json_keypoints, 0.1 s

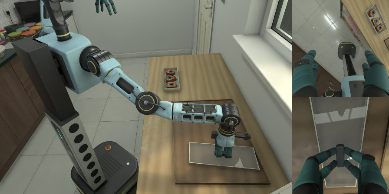R 229 -754 36, 0 1 -100, -85 -53 0, 13, tips 19 -15 129, 19 14 130, -19 15 130, -19 -14 130. L 437 167 477, 0 0 -100, 0 -100 0, 112, tips 19 66 131, 19 -66 131, -19 -66 131, -19 66 131. Base. Camera -335 -932 775, 54 59 -60, 68 -73 -10
{"right": {"points": [229.1, -755.1, 156.2, 243.2, -745.7, 36.3, 215.3, -762.9, 36.2], "thumb": [18.6, -14.5, 129.2], "index": [18.6, 14.5, 130.0], "middle": [-18.6, 14.7, 129.9], "ring": [-18.6, -14.3, 129.9]}, "left": {"points": [437.5, 166.8, 597.3, 437.3, 101.1, 477.2, 437.2, 232.8, 477.4], "thumb": [18.6, 66.1, 131.0], "index": [18.6, -66.1, 131.0], "middle": [-18.6, -66.1, 131.0], "ring": [-18.6, 66.1, 131.0]}, "base": [0.0, 0.0, 0.000]}

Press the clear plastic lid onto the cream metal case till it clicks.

{"right": {"points": [230.4, -755.3, 175.0, 239.3, -749.5, 55.0, 222.2, -760.0, 54.9], "thumb": [18.6, 13.1, 112.5], "index": [18.6, -27.7, 97.4], "middle": [-18.6, -27.5, 97.2], "ring": [-18.6, 27.6, 97.4]}, "left": {"points": [437.3, 167.1, 597.2, 437.2, 101.3, 477.2, 437.2, 233.0, 477.2]}}
